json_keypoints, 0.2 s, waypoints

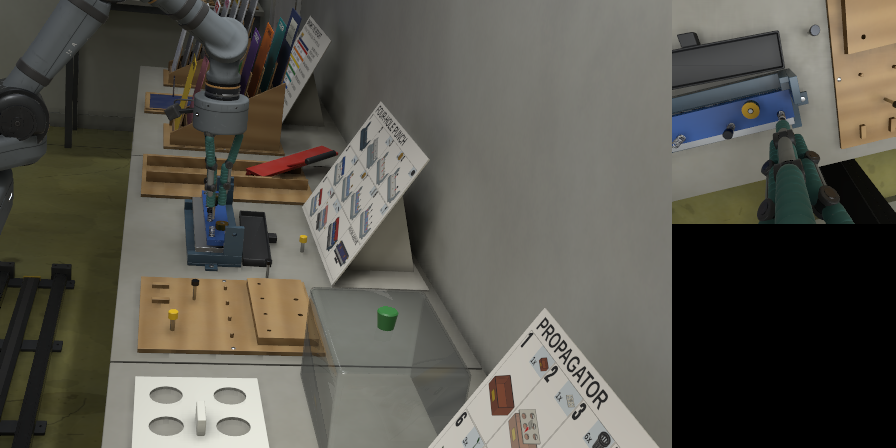R 516 198 120, 0 0 -100, 50 -87 0, 12. Base. Camera 392 -1521 742, 19 92 -35, 98 -16 12
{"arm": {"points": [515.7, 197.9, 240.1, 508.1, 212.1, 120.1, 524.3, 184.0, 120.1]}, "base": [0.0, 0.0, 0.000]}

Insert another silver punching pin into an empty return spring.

{"arm": {"points": [515.6, 197.9, 234.1, 510.5, 208.0, 114.1, 522.0, 188.1, 114.1]}}
